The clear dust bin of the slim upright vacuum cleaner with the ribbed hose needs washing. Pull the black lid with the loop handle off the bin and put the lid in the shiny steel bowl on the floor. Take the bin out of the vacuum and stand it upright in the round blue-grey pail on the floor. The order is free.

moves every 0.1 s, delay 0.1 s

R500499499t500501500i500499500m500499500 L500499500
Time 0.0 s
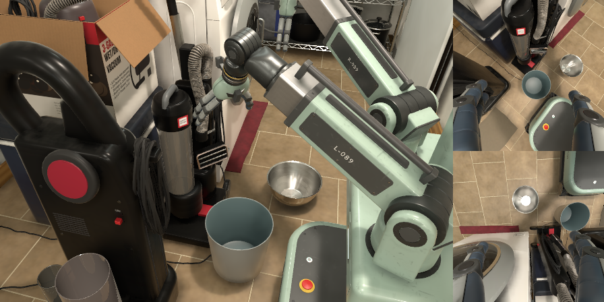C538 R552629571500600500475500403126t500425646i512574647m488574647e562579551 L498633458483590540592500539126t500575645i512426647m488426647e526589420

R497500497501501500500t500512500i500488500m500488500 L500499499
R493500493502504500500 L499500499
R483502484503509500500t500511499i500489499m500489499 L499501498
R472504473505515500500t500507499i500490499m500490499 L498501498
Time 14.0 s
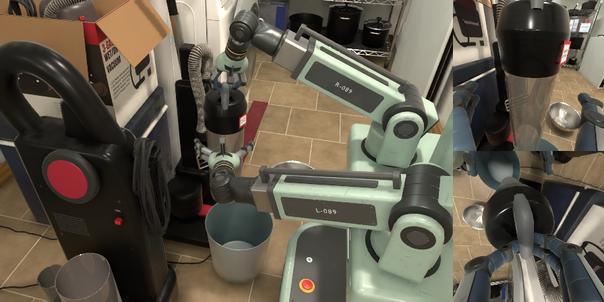C538 R498640503479591536402479496017t500479644i512513646m488512646e533595475 L498678482500517598600500500126t500586639i512415640m488415640e519659409

L500507548i500502501m500502501
L500506543t500488505i500509504m500509504
L501505537t500496502i500504502m500504502
L501503526t500490504i500508504m500508504
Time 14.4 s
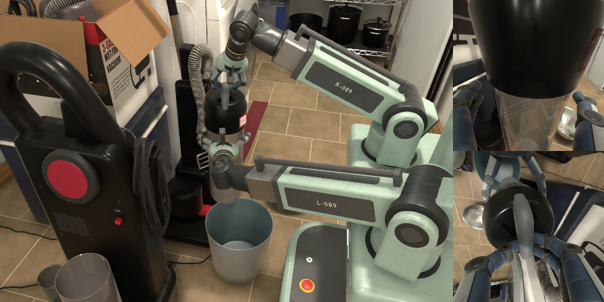C538 R498640503479591536402479496017t500479644i512513646m488512646e533595475 L498681497500517598600500500126t500577644i512421643m488421643e517661422

L501502517t500506497i500497499m500497499
L500500509t500507497
hold
L500499501t500503498
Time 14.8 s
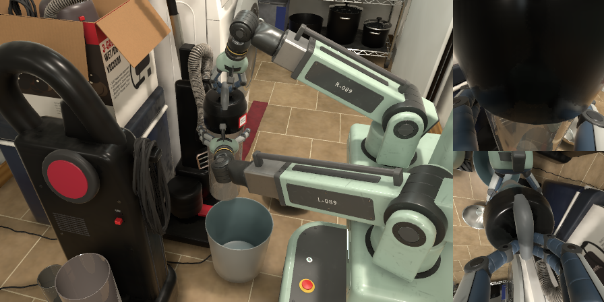C538 R498640503479591536402478496017t500479644i512513646m488512646e533595475 L498682503500517598600500500126t500581642i512420643m488420643e517663428

hold
hold
hold
Lt500498501i500501500m500501500
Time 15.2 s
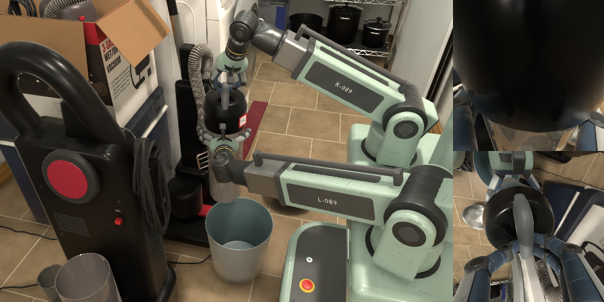C538 R498640503479591536402478496017t500479644i512513646m488512646e533595475 L498682503500517598600500500126t500582641i512419643m488419643e517663428

Lt500488505i500511504m500511504
hold
Lt500498501
Lt500508497i500508501m500508501
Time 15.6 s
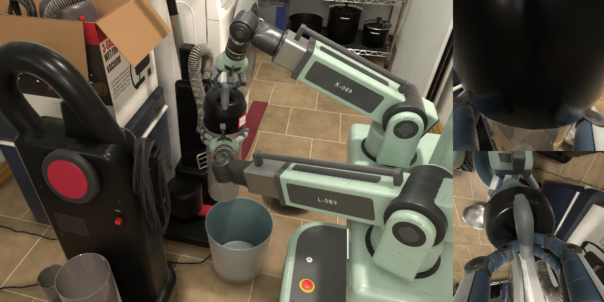C538 R498640503479591536402478496017t500479644i512513646m488512646e533595475 L498682503500517598600500500126t500573645i512428646m488428646e517663428

hold
Li500506500m500505500
Lt500499500i500501500m500501500
Lt500475509i500511503m500512503
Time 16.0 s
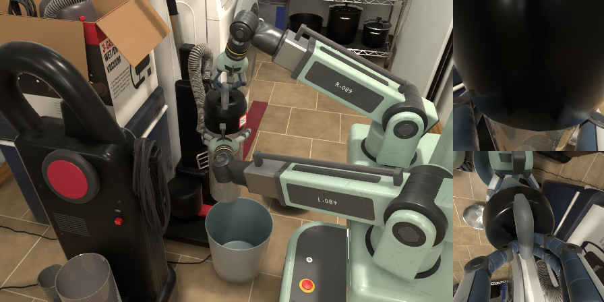C538 R498640503479591536402478496017t500479644i512513646m488512646e533595475 L498682503500517598600500500126t500582641i512434646m488434646e517663428

Lt500458510i500523504m500524504
Lt500451507i500535502m500535502
Lt500458505i500538502m500538502
Li500539502m500539502
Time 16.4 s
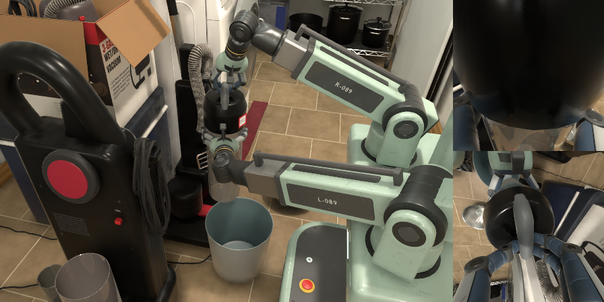C538 R498640503479591536402478496017t500479644i512513646m488512646e533595475 L498682503500517598600501500120t500571646i512434646m488434646e517663428

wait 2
R500494500
R500491500
R501488499
R501486499
R501484499 Lt500461505i500539502m500540502
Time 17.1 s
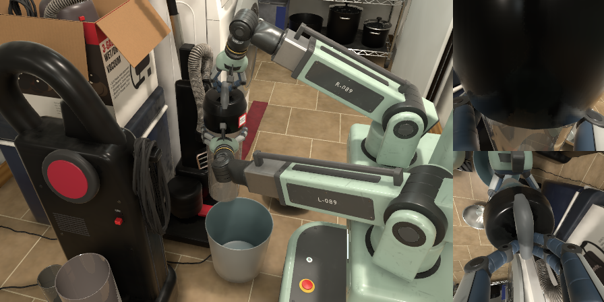C538 R498640503479591536402479496017t500479644i512513646m488512646e533594476 L498681503500517599600501500120t500571646i512434646m488434646e517662428

R500482499t500534482i500473486m500474486
R500483499
R501486501
R504488507501502499500 L501500497
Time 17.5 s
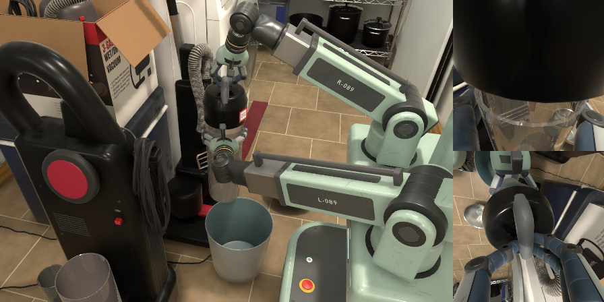C538 R498635503479591536402478496017t500479644i512513646m488512646e533590475 L498682503500517598600500500120t500571646i512434646m488434646e517663428

R509492515501505499500 L502502493500500499500
R515500525501508499500 L502504489
R521509534501511500500 L503506485
R527518541501513500500 L504507482500501500500t500462505i500540502
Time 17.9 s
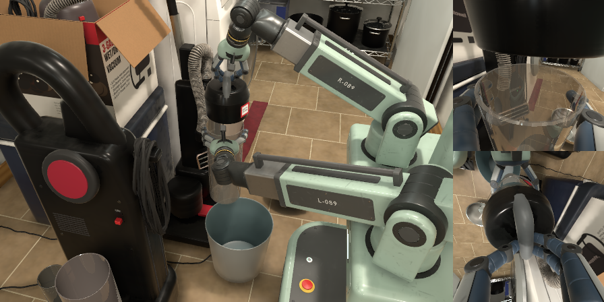C538 R500632507481591537402479500017t500479644i512513646m488512646e533588478 L498683501500517598600500500120t500571646i512434646m488434646e517663427

R531525546500515500500 L505509480500502500500
R534530548500517500500 L506509480
R536534548500518500500 L505509480500502500500
R537536546501518500500 L506508481500502500500
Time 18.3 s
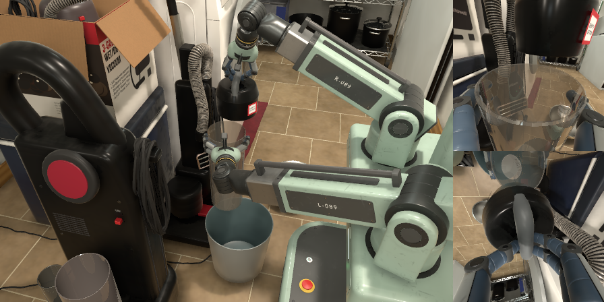C538 R510640522487591540403479516017t500479644i512513646m488512646e539594488 L500686495501517598600499499120t500571646i512434646m488434647e518666422

R538538544501518500500 L506508482500502500500
R539539542501517500500 L506508482500503500500t500463505m500541502
R539541540500517500500 L506508483
R540542538500518500500 L506507484500503500500
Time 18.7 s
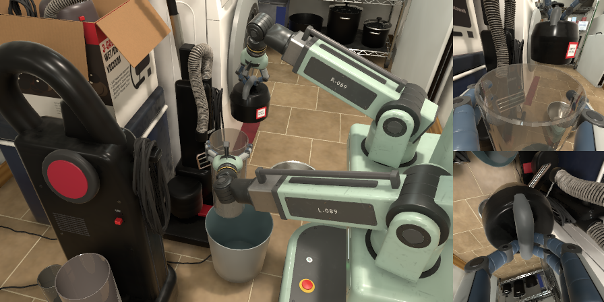C538 R522653537495590542409479535017t500479644i512513646m488512646e545605498 L502689489503517598600499497120t500571646i512434646m488434647e519668417

R540543536500518500500 L506506485
R540544534500518500500 L506506486500502500500
R540545532500518500500 L506506487500502500500
R541547530501518500500 L506506488500502500500
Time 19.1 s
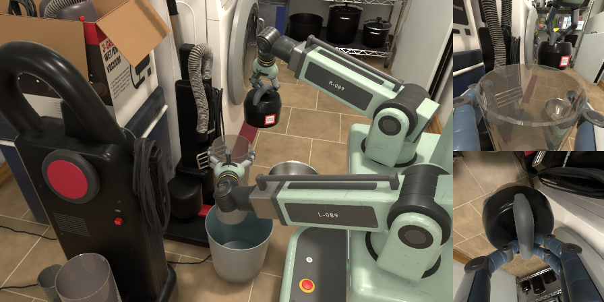C538 R535667549503591542417479552017t500479644i512513646m488512646e552616508 L504691484506517598600500494120t500572646i512435647m488435647e520670413

R541548529501518500500 L506506489500502500500
R541549527501518499500 L506506490500502500500t500464505i500540502
R540549524500517500500 L507506491500503500500
R540551521500517500500 L506505492
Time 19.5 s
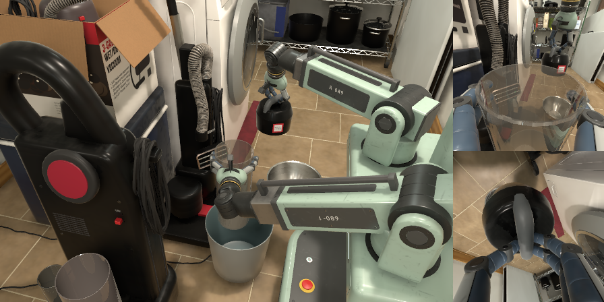C538 R548684560512590541430479568017t500479644i512513646m488512646e558629516 L506694481508517598600500492120t500572645i512435647m488435647e521672410

R540552519500517500500 L506505492500502500500
R540554517500517500500 L506505493500502500500
R539555515500516500500 L506506494500502500500
R537556512500515500500 L505507496500502500500
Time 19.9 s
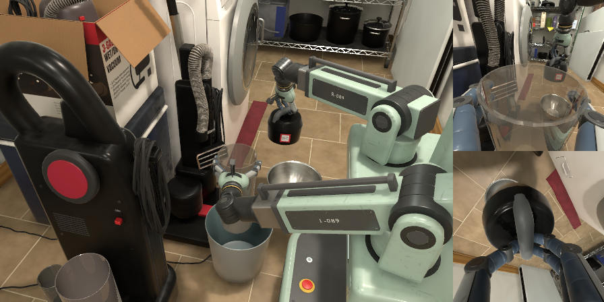C538 R562701566520590538444479580017t500479644i512513646m488512646e564642523 L508696478510517598599500490120t500573645i512436647m488436647e521673408

R535557509500514500500 L505507497
R531556506500513500500 L504508498500502500500
R526554503500511500500 L504508499
R519547502 L503509500
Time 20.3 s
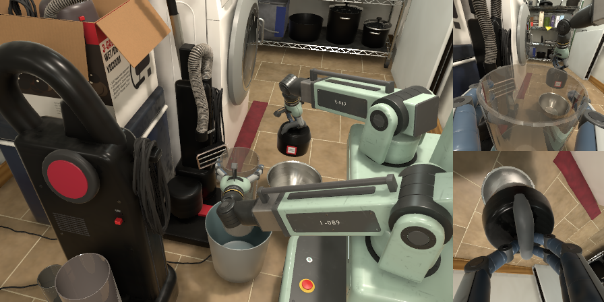C538 R574721570526591534458479588017t500479644i512513646m488512646e570658529 L510699477512517598599500488120t500573645i512436647m488436647e522675407

R513539501500505500500 L502508500
R507528500 L501507500
R503518499 L500504500
R501509499 L500502500
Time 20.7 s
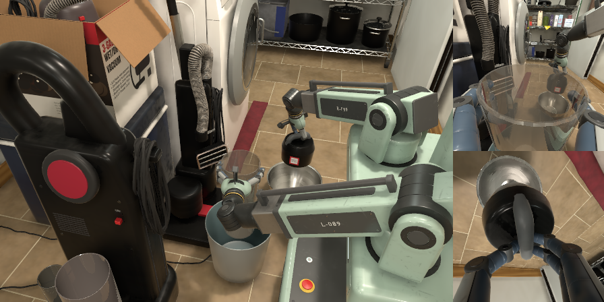C538 R579735571528591532465479591017t500479644i512513646m488512646e573669531 L511702477513517598599500487120t500573645i512436647m488436647e522678408

hold
hold
hold
hold
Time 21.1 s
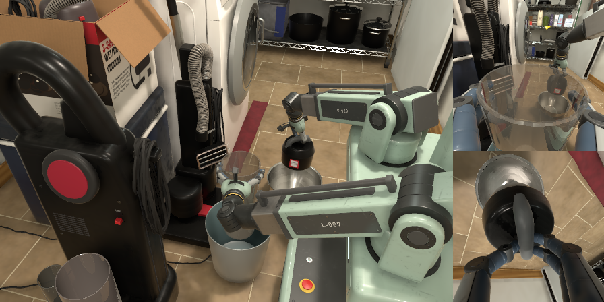C538 R579738571528591532465479591017t500479644i512513646m488512646e573672531 L511703477513517598599500487120t500573645i512436647m488436647e522679408

R500499500 L500500499t500464506
R500503500e500505499 L500504499e499504500
R500509500e500511499 L500510499e499510500
R500516499e500518499 L499516500e499518500
R500522499e500524499 L499523500e499524500
R500528500e499530499 L500529500e499530500
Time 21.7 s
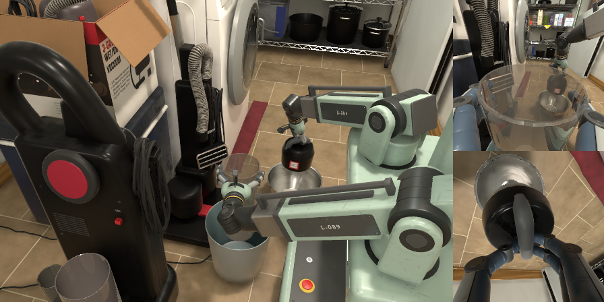C538 R579741571528591532465479591017t500479644i512513646m488512646e573675531 L511706477513517598599500487120t500573645i512436647m488436647e522682408

R499534500e499534500 L500534499e500534500
R500533500e499533500 L500533499e499533500
R500530500e499531499 L500530500e499530500
R500527500e500528499 L500528500e500529501
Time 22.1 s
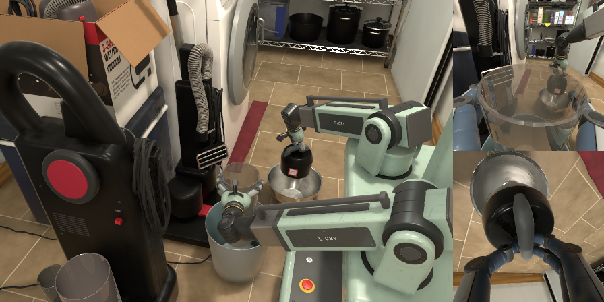C538 R579752571528591532465479591017t500479644i512513646m488512646e573685531 L511716477513517598599500487120t500573645i512436647m488436647e522692408

R500524500e500526499 L500526500e500527500
R500525500e500526499 L500526499e500527500
R499524500e500525499 L500525499e499526500
R499525500e499527499 L500526499t500465506e500526500
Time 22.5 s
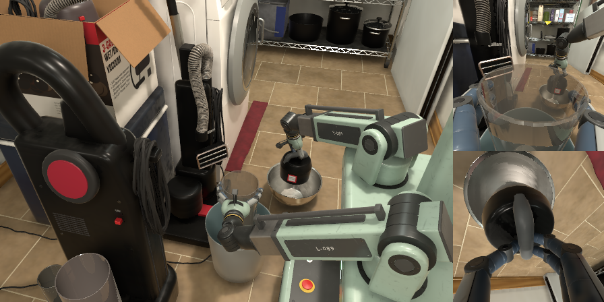C538 R579761571528591532465479591017t500479644i512513646m488512646e573694531 L511726477513517598599500487120t500573645i512436647m488436647e521701408

R500522499e500524499 L500523500e500524500
R500524499e500526499 L500525500e500526500
R500526499e500528499 L500527500e500528500
R500528500e500530499 L500529500e500530500
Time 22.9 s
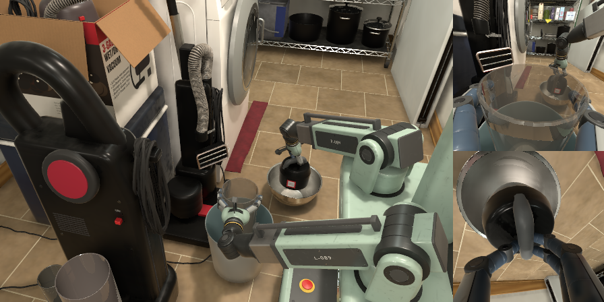C538 R579769571528591532465479591017t500479644i512513646m488512646e573703531 L511734477513517598599500487120t500574645i512437647m488436647e522710408

R500528500e500529499 L500528500e499529500
R500526500e500528499 L500526500e500527500
R500525500e500526499 L500525500e499526500
R500524500e500526499 L500525499e500526500
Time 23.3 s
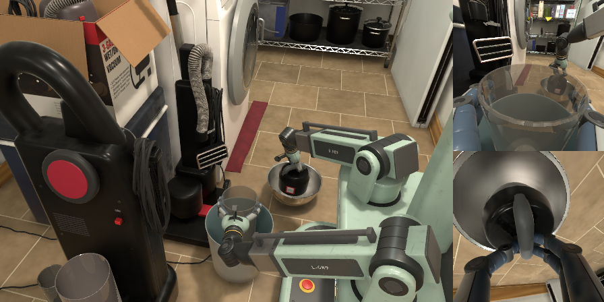C538 R579779571528591532465479591017t500479644i512513646m488512646e573712531 L511744477513517598599500487120t500574645i512437647m488436647e522720408

R500522500e500524499 L500523499e500524500
R500517500e500520499 L500518499e500520499
R500510500 L500511500
hold
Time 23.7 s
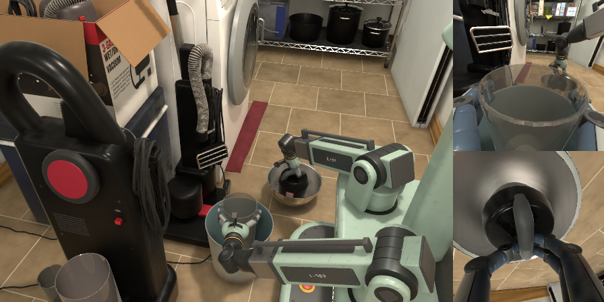C538 R579787571528591532465479591017t500479644i512513646m488512646e573720531 L511752477513517598599500487120t500574645i512437647m488436647e522728408

hold
hold
R500500499
R499501499 L500501500
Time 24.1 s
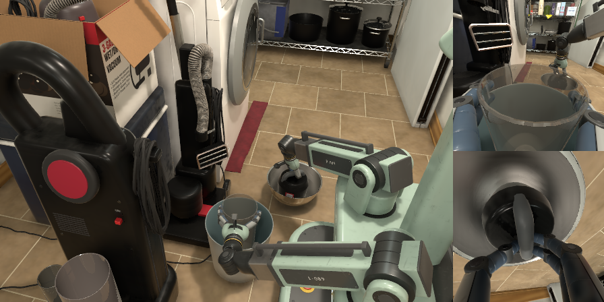C538 R579788571528591532465479591017t500479644i512513646m488512646e573722531 L511753477513517598599500487120t500574645i512437647m488436647e522729408

R499504499 L500503499
R499505500 L500505499
R500506500 L500505499
R500506500 L500505500
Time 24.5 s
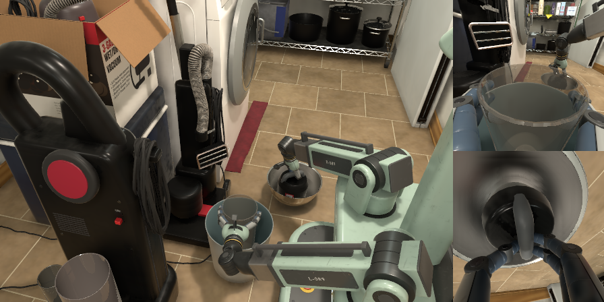C538 R579790570528591532465479591017t500479644i512513646m488512646e573723531 L511754477513517598599500487120t500574645i512437647m488436647e522730408

R500506500 L500505500
R500506500 L500506500
R500506500 L500506500
R500497500 L500499500
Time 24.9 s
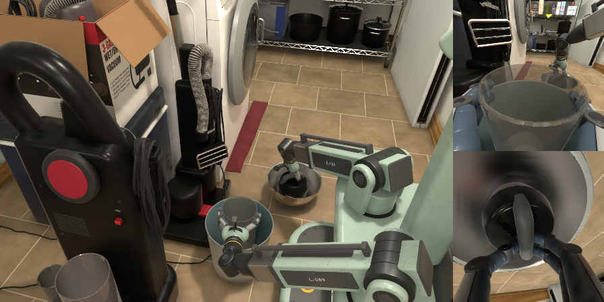C538 R579792571528591532465479591017t500479644i512513646m488512646e573725531 L511756477513517598599500487120t500574645i512437647m488436647e522732408

hold
hold
hold
hold
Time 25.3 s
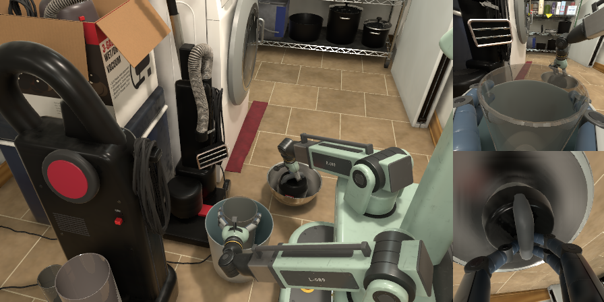C538 R579792571528591532465479591017t500479644i512513646m488512646e573725531 L511756477513517598599500487120t500574644i512437647m488436647e522732408

hold
Rt500532483i500474487m500475487 Lt500467506m500538501
R500500500t500516494i500487495m500487495 Lt500484505i500518503m500518503
R500500500501500500500t500499500i500500501m500500501 Lt500501500i500500501m500499500
Rt500498500i500502500m500502500 Lt500502500i500497500m500497500
Rt500496500i500504500m500504500 Lt500503500i500496500m500496500
Rt500489500i500517499m500517499 Lt500509497i500487497m500487497
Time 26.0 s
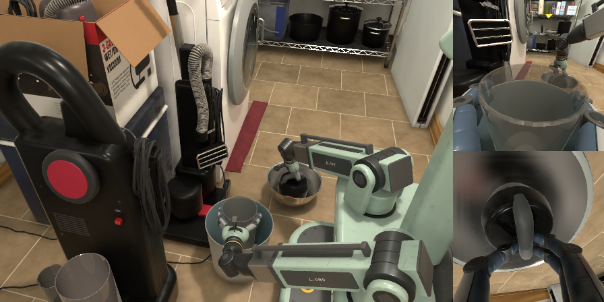C538 R579792571528590532465478591021t500476645i512514647m488514647e573725531 L511756477513517598599500487126t500577644i512434647m488434647e522732408

Rt500478500i500525499m500524500 Lt500521486i500474487m500474487
Rt500483500i500520499 Lt500519485i500477487m500478488
Rt500494500i500511500 Li500487491m500487492
Rt500502500 Lt500500499i500497497
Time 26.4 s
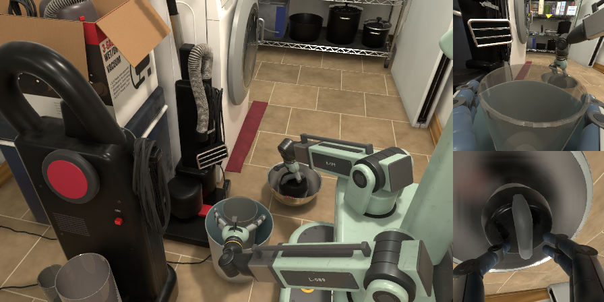C538 R579792571528590532465478591058t500459645i512534646m488533647e573725531 L511756477513517598599500487126t500594634i512413639m488413639e522732408

Lt500495504m500500499
Lt500494505
hold
hold
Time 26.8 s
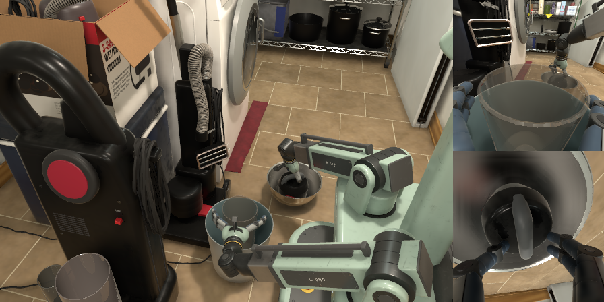C538 R579792571528590532465478591061t500460645i512538647m488538646e573725531 L511756477513517598599500487126t500593633i512410636m488410636e522732408

hold
R500497500 L499499497
R500494499 L499498494
R499487499 L498496487
R499479499 L497493479
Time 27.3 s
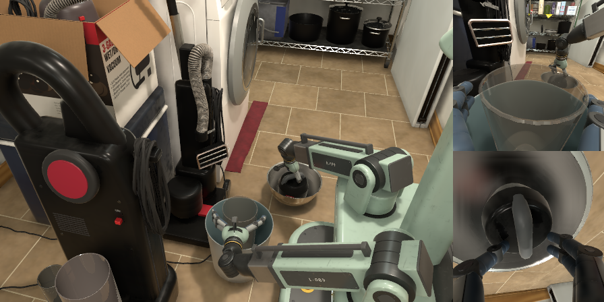C538 R579791571528590532465478591061t500460645i512538647m488538646e573725531 L511756476513517598599500487126t500592634i512410636m488410636e521731407

R497468498 L495489469
R496457496 L494485459
R495449494 L493483454
R493445492 L493482453
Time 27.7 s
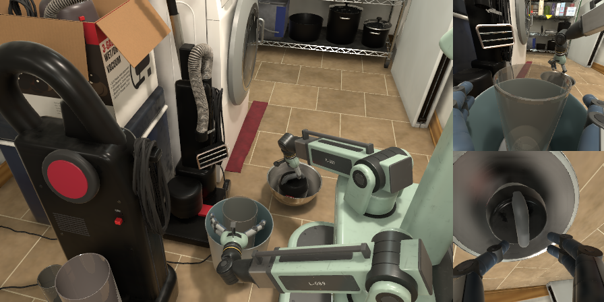C538 R579783570528590532465478591061t500460645i512538647m488538646e573718530 L509753468513517598599500487126t500592634i512410636m488410636e521729400

R492444490 L493482456500501500500
R491444489 L493482459
R491447489 L494484463
R490452490 L495485468
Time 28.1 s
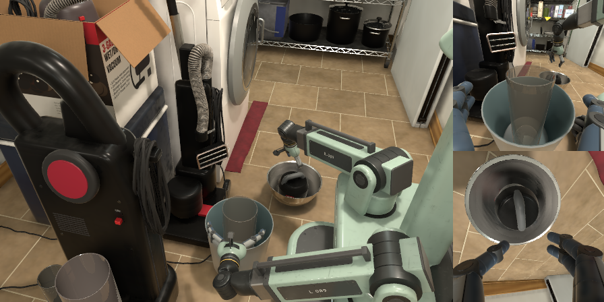C538 R576765567528590533465478591061t500460645i512538647m488538646e571703526 L507747453513517598599500487126t500592634i512410636m488410636e520724388

R492462491 L496488476
R494472493 L498491483
R496483496 L499495490
R498491498
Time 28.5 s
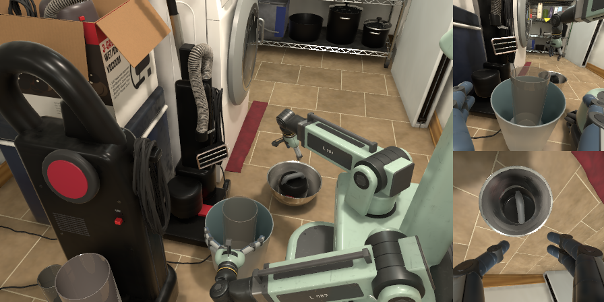C538 R574751564528590533465478591061t500460645i512538647m488538646e570692523 L506743444514517598599500486126t500592634i512410636m488410636e519720381

hold
hold
hold
hold
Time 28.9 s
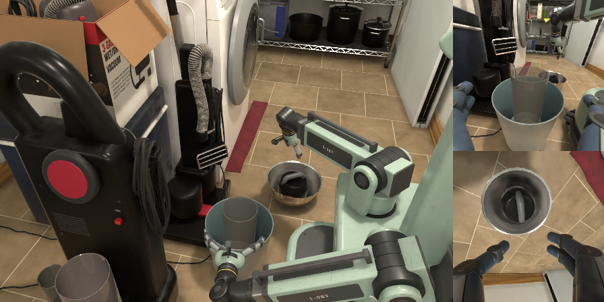C538 R573749564528590532465478591061t500460645i512538647m488538646e569691523 L506743443514517598599500486126t500592634i512410636m488410636e519720380

hold
hold
hold
hold
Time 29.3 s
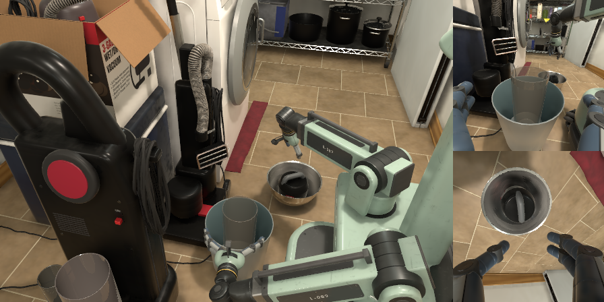C538 R573749564528590532465478591061t500460645i512538647m488538646e569691523 L506743443514517598599500486126t500592634i512410636m488410636e519720380

hold
hold
hold
hold
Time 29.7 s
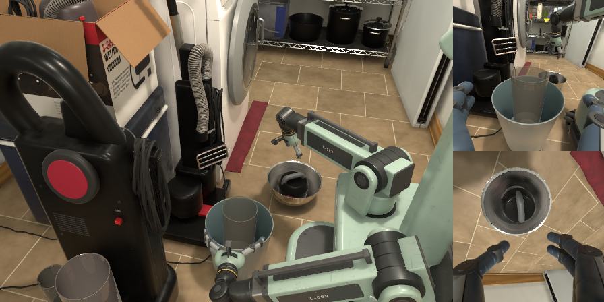C538 R573749564528590532465478591061t500460645i512538647m488538646e569691523 L506743443514517598599500486126t500592634i512410636m488410636e519720380

done
